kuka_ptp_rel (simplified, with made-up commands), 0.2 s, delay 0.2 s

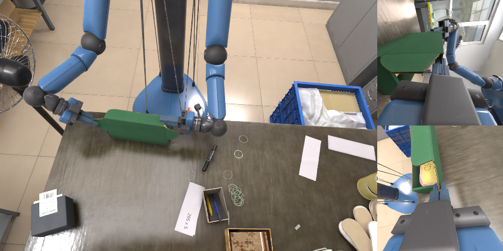R joints 23 26 73 50 -111 -96, 559 -248 128, 5 76 -65, 100 -7 -1, 6. L joints 5 23 58 89 -99 -24, 544 34 165, -8 -100 0, -25 2 97, 2. Torso joints 659. Base. Camera 996 129 973, -47 1 -88, -6 100 5

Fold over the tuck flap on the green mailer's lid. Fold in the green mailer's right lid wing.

R: PTP_REL {A1 0.00, A2 -0.03, A3 0.08, A4 0.01, A5 -0.02, A6 0.03}
R: GRIP(0.1)
L: PTP_REL {A1 0.03, A2 0.94, A3 -2.38, A4 -0.29, A5 -0.03, A6 -10.57}
L: GRIP(0.4)
